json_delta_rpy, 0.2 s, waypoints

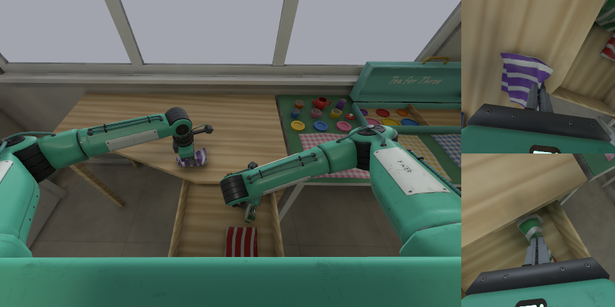R 428 -76 742, 31 -31 -90, -37 -91 18, 3. L 561 155 793, 0 -4 -100, -99 -17 1, 5. Base. Head 0 52. Camera 131 0 1395, 61 0 -79, 0 -100 0

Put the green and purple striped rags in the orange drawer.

{"right": {"position": {"x": -0.5, "y": -0.6, "z": -6.3}, "rotation": {"roll": -0.1, "pitch": 0.0, "yaw": 0.0}, "grip": 0.05}, "left": {"position": {"x": 0.1, "y": 0.2, "z": -0.1}, "rotation": {"roll": 0.0, "pitch": -0.1, "yaw": 0.0}, "grip": 0.00}}
